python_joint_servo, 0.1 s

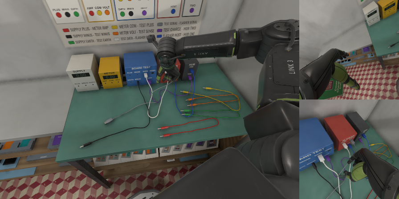R joints 104 59 -116 104 -111 78 -45, 508 -337 118, 19 31 -93, 18 -94 -28, 15, tips 15 26 124, 15 68 126, 7 44 74, -10 40 66, -21 39 60. L joints 112 96 -87 141 82 -81 46, 332 326 258, 0 0 -100, -100 0 0, 96, tips 15 12 123, 21 -106 124, 4 -106 125, -13 -107 122, -28 -104 102. Torso joints 459. Base. Head -29 50. Camera 89 -38 574, 57 -32 -76, -49 -87 0
right.servo_j([1.812, 1.024, -2.021, 1.821, -1.946, 1.360, -0.780])
right.gripper.move(0.015)
right.move_thumb(0.015, 0.026, 0.124)
right.move_index(0.015, 0.068, 0.126)
right.move_middle(0.007, 0.044, 0.074)
right.move_ring(-0.010, 0.040, 0.066)
right.move_little(-0.021, 0.039, 0.060)
left.servo_j([1.952, 1.676, -1.520, 2.470, 1.424, -1.417, 0.807])
left.gripper.move(0.096)
left.move_thumb(0.015, 0.012, 0.123)
left.move_index(0.021, -0.106, 0.124)
left.move_middle(0.004, -0.106, 0.125)
left.move_ring(-0.013, -0.107, 0.122)
left.move_little(-0.028, -0.104, 0.102)
torso.move(0.459)
base.move(0.000, 0.000, 0.000)
head.move(-0.510, 0.864)

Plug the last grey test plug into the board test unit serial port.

right.servo_j([1.788, 0.990, -1.993, 1.803, -1.868, 1.289, -0.987])
right.gripper.move(0.014)
right.move_thumb(0.015, 0.026, 0.125)
right.move_ring(-0.010, 0.040, 0.065)
left.servo_j([1.951, 1.675, -1.521, 2.469, 1.423, -1.416, 0.807])
